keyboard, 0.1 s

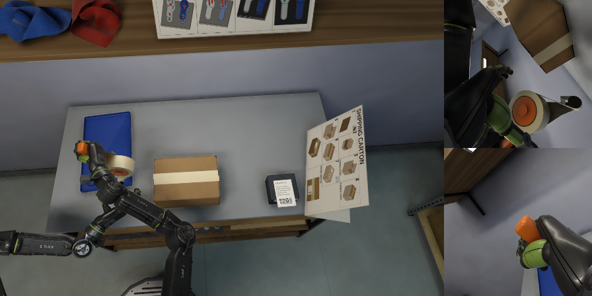R -513 913 447, -92 19 33, 28 -26 92, 0, tips 15 60 105, 20 37 72, 5 40 65, -10 33 63, -17 25 73. L -385 1065 336, -7 -1 100, -100 7 -7, 96, tips 15 30 112, 21 -123 113, 4 -124 114, -13 -124 110, -29 -120 90. Base. Camera 1237, 1 90 44, 100 -1 0

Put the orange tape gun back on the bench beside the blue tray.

-
